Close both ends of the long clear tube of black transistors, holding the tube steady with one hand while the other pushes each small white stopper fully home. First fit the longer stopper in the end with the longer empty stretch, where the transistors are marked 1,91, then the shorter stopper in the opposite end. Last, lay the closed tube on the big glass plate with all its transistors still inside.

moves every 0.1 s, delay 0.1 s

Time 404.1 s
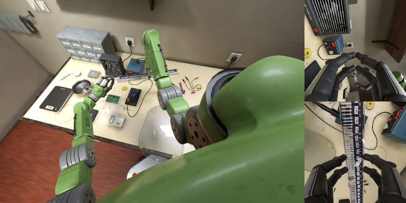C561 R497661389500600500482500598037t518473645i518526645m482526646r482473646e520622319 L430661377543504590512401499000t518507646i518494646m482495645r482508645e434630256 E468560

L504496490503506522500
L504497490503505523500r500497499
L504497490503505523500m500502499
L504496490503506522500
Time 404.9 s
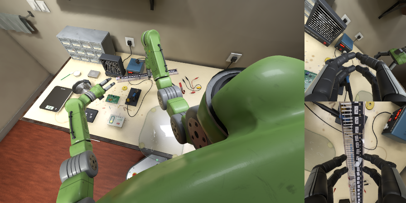C561 R497661389500600500482500598037t518473645i518526645m482526646r482473646e520622319 L433659370547528584568428486000t518507646i518494646m482494645r482508645e436630249 E468560

L505497490503506522500
L504496490503506522500
L504497490503505522500
L505497490503505522500m500503499
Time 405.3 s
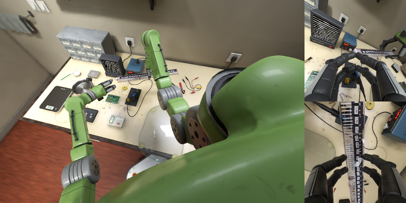C561 R497661389500600500482500598037t518473645i518526645m482526646r482473646e519622319 L435658366542540581586455478000t518507646i518494646m482494645r482507645e439630245 E468560

L505497490503506522500
L504496490503506522500
L504497490502505521500
L504498492502504517500
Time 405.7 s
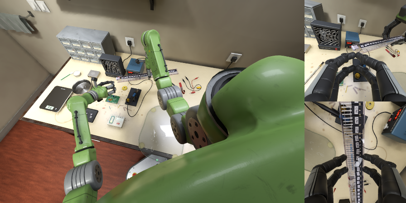C561 R497661389500600500482500598037t518473645i518526645m482526646r482473646e519622319 L437658363534549580594485470000t518507646i518494646m482494645r482507645e443630240 E468560

L503498494501503512500
L502498496501501507500
hold
hold
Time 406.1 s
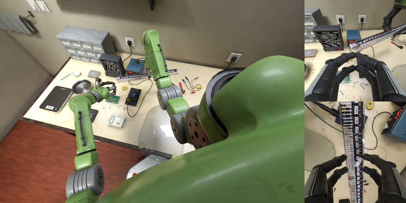C561 R497661389500600500482500598037t518473645i518526645m482526646r482473646e519622319 L437657361528553580594500467000t518507646i518494646m482494645r482507645e445631238 E468560

hold
L498500501499499495500t500497499
L497501503499498490500i500504498
L496501505498497484500
